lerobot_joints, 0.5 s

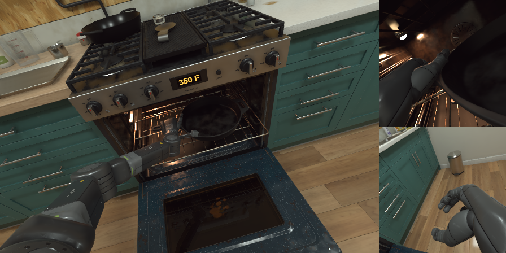R joints 55 75 -37 144 30 -71 132, 515 -235 493, 56 58 -59, 71 -71 -2, 39, tips 14 20 124, 23 74 125, 7 74 125, -10 40 66, -21 39 60. L joints 49 52 -51 61 -23 -46 113, 640 610 203, 44 38 -82, -50 -65 -57, 0, tips 64 -95 80, 22 -50 74, 5 -49 69, -12 -50 76, -30 -59 83. Torso joints 99. Base. Head 38 29. Camera 221 56 824, 50 54 -67, 59 -78 -19
{"right_j1.pos": 55.5, "right_j2.pos": 74.5, "right_j3.pos": -37.1, "right_j4.pos": 144.0, "right_j5.pos": 30.1, "right_j6.pos": -70.6, "right_j7.pos": 132.4, "right_grip.pos": 41, "right_thumb_x.pos": 14.4, "right_thumb_y.pos": 19.5, "right_thumb_z.pos": 124.2, "right_index_x.pos": 23.2, "right_index_y.pos": 73.6, "right_index_z.pos": 125.2, "right_middle_x.pos": 6.6, "right_middle_y.pos": 73.7, "right_middle_z.pos": 124.9, "right_ring_x.pos": -9.8, "right_ring_y.pos": 40.2, "right_ring_z.pos": 66.0, "right_little_x.pos": -21.1, "right_little_y.pos": 38.8, "right_little_z.pos": 59.9, "left_j1.pos": 49.0, "left_j2.pos": 52.0, "left_j3.pos": -50.6, "left_j4.pos": 61.1, "left_j5.pos": -22.7, "left_j6.pos": -45.9, "left_j7.pos": 113.4, "left_grip.pos": 0, "left_thumb_x.pos": 64.5, "left_thumb_y.pos": -95.5, "left_thumb_z.pos": 79.8, "left_index_x.pos": 22.2, "left_index_y.pos": -49.7, "left_index_z.pos": 74.3, "left_middle_x.pos": 4.9, "left_middle_y.pos": -48.7, "left_middle_z.pos": 69.4, "left_ring_x.pos": -12.2, "left_ring_y.pos": -49.7, "left_ring_z.pos": 75.9, "left_little_x.pos": -30.4, "left_little_y.pos": -59.2, "left_little_z.pos": 82.9, "t1.pos": 99.2, "forward.pos": 0.0, "left.pos": 0.0, "turn_left.pos": 0.0, "pan.pos": 38.4, "tilt.pos": 29.1}

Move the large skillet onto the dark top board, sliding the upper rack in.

{"right_j1.pos": 55.5, "right_j2.pos": 74.8, "right_j3.pos": -37.0, "right_j4.pos": 144.3, "right_j5.pos": 30.2, "right_j6.pos": -70.5, "right_j7.pos": 132.5, "right_grip.pos": 41, "right_thumb_x.pos": 14.5, "right_thumb_y.pos": 19.6, "right_thumb_z.pos": 124.2, "right_index_x.pos": 23.2, "right_index_y.pos": 73.7, "right_index_z.pos": 125.2, "right_middle_x.pos": 6.6, "right_middle_y.pos": 73.9, "right_middle_z.pos": 125.0, "right_ring_x.pos": -9.8, "right_ring_y.pos": 40.3, "right_ring_z.pos": 65.6, "right_little_x.pos": -20.9, "right_little_y.pos": 38.7, "right_little_z.pos": 60.0, "left_j1.pos": 47.8, "left_j2.pos": 53.1, "left_j3.pos": -48.1, "left_j4.pos": 62.2, "left_j5.pos": -24.6, "left_j6.pos": -44.2, "left_j7.pos": 126.2, "left_grip.pos": 0, "left_thumb_x.pos": 59.9, "left_thumb_y.pos": -97.9, "left_thumb_z.pos": 78.9, "left_index_x.pos": 22.2, "left_index_y.pos": -47.9, "left_index_z.pos": 70.0, "left_middle_x.pos": 4.9, "left_middle_y.pos": -48.1, "left_middle_z.pos": 65.0, "left_ring_x.pos": -12.2, "left_ring_y.pos": -47.9, "left_ring_z.pos": 70.2, "left_little_x.pos": -30.4, "left_little_y.pos": -57.8, "left_little_z.pos": 82.4, "t1.pos": 99.0, "forward.pos": 0.0, "left.pos": 0.0, "turn_left.pos": 0.0, "pan.pos": 38.2, "tilt.pos": 29.2}
